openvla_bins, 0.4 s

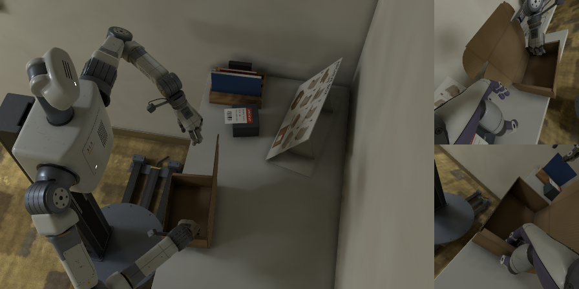R -120 354 1847, 0 67 74, 13 -74 66, 7, tips 15 34 124, 20 56 124, 4 57 124, -12 58 120, -28 56 110. L -106 -34 1892, 3 53 85, -67 -62 41, 56, tips 15 -13 124, 23 -85 125, 6 -85 125, -10 -40 67, -21 -39 60. Camera 1793, -3 -52 -85

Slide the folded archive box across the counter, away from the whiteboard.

163 138 119 128 134 136 0 128 127 129 127 127 128 127 127 128 128 128 128 128 127 127 156 83 144 125 81 52 112 128 129 128 128 133 128 128 133 128 128 128 128 128 128 128
